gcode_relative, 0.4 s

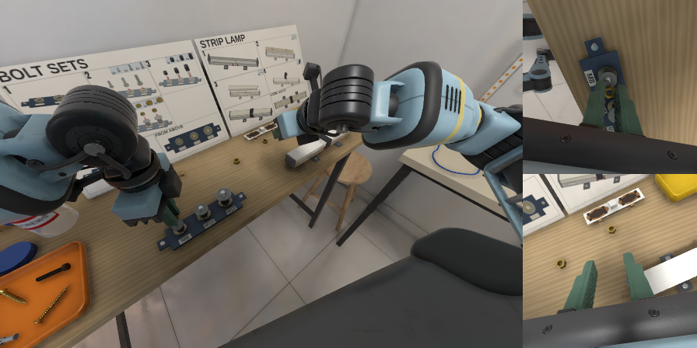R 565 -212 917, 71 6 -70, 8 -100 -1, 33. L 449 85 861, 0 -1 -100, 98 -19 0, 13. Base. Head -20 48. Camera 225 -26 1180, 63 -23 -74, -34 -94 0

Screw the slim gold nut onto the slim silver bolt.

T2 G91 G1 X-1.7 Y2.8 Z-1.8 A0.0 B0.2 C1.3 S10.2
